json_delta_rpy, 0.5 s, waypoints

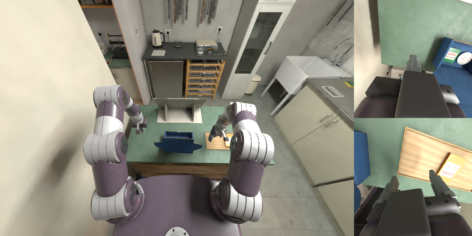R 477 -289 970, 0 0 -100, 41 -91 0, 84. L 496 243 1052, 7 0 -100, -1 -100 0, 0. Base. Head 0 52. Camera 19 0 1793, 62 0 -79, 0 -100 0

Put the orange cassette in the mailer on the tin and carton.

{"right": {"position": {"x": 2.4, "y": -147.6, "z": -4.6}, "rotation": {"roll": -0.3, "pitch": -0.2, "yaw": -28.7}}, "left": {"position": {"x": 0.1, "y": -1.0, "z": 0.2}, "rotation": {"roll": 0.1, "pitch": 0.0, "yaw": 0.0}}, "base": {"forward": 0.0, "left": 0.2, "turn_left": 0.0}}
